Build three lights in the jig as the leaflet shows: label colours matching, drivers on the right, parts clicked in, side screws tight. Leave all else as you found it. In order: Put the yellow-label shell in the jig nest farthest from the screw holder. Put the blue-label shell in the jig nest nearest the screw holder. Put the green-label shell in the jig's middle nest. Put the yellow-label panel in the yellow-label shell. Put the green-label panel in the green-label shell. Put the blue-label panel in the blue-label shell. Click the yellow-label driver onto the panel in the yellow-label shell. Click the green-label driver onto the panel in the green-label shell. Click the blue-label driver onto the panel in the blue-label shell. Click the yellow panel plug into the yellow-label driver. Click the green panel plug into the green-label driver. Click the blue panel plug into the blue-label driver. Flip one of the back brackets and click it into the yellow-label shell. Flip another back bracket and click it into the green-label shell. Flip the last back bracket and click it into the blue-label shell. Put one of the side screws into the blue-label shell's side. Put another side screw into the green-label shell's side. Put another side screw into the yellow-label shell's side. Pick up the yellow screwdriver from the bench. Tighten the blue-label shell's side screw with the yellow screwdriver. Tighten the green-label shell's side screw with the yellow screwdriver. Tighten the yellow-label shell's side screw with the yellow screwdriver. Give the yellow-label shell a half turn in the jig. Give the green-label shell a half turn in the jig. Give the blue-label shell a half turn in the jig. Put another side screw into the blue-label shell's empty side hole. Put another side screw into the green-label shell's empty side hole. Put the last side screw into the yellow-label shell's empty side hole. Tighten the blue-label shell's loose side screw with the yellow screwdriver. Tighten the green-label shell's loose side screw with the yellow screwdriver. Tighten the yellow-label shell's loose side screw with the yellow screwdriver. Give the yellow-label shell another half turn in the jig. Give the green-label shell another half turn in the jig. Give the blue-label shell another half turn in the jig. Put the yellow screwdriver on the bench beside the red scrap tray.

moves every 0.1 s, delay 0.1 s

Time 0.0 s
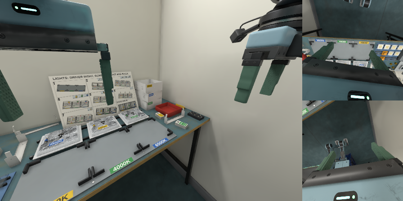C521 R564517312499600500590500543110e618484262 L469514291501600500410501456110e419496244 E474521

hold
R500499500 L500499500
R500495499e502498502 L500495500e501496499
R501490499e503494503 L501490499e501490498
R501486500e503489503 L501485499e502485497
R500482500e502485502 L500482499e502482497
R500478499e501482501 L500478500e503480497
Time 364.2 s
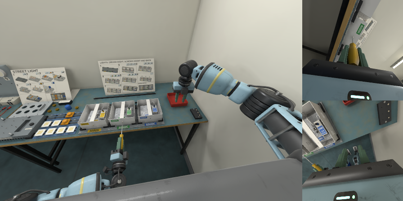C542 R547607375500600500600500498033e597559317 L455647331485500599500400500026e399612254 E492542

L499500505491500560500e500492515
L499500505491500560500e500492515
L499500505492500560500e500492515
L499500505492500560500e500491515
L499499504491500560500e500490516
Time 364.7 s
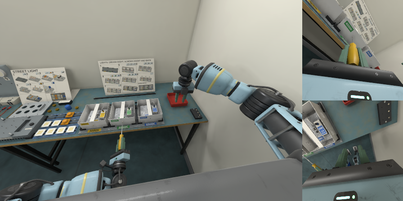C542 R547607375500600500600500498033e597559317 L455647331485499599584447513026e399609259 E492542

L499499504491500560500e500490516
L499500504492500560500e502490516
L499500504492501561500e503489517
L499499504491500561500e503488517
L500499504492500560500e504489517
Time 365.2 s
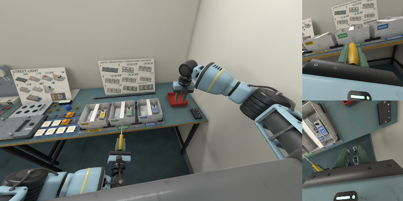C542 R547607375500600500600500498033e597559317 L454647331485500599584553513026e400604267 E492542

L500499504492500560500e505488518
L499499504492500560500e506487519
L499499504492501556500
L500499500495501536500
L501500496499500510500e498503495
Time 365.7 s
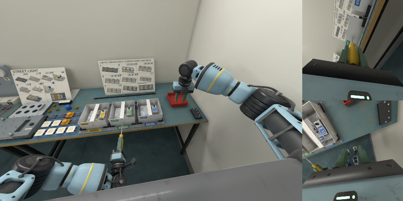C542 R547607375500600500600500498033e597559316 L454647331486500599493600499026e403598276 E492542

L502501490503500480500e493513482
L502502486506500456500e492516478
L502500490508500446500e494513480
L501499497508500445500e496510483
L500500500508500445500
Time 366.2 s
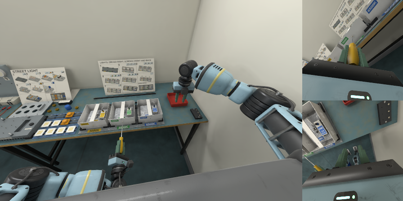C542 R547607375500600500600500498033e597559317 L455647327485500599553584508026e401603268 E492542

L499501500508500445500
L500500500508500445500e497507487
L500499500508500444500
L500500500508500444500e498506488
L500500500508500444500
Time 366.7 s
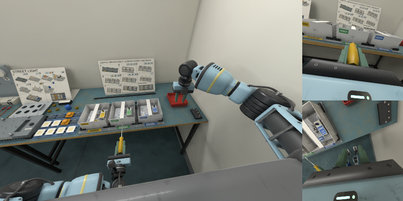C542 R547607375500600500600500498033e597559316 L455647327485500599599495515026e399608260 E492542

L500500500508500445500
L500500500508500445500e499505489
L500500500508500444500
L500500500508500444500e500505490
L500500499508500444500
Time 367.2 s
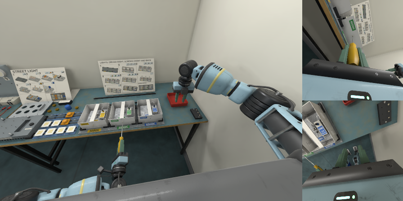C542 R547607375500600500600500498033e597559316 L455647327485500599535406506026e399612252 E492542

L500499500508500445500
L499500500508500444500e500504490
L500500500508500444500
L500500500508501445500
L500500499508501445500e501503491
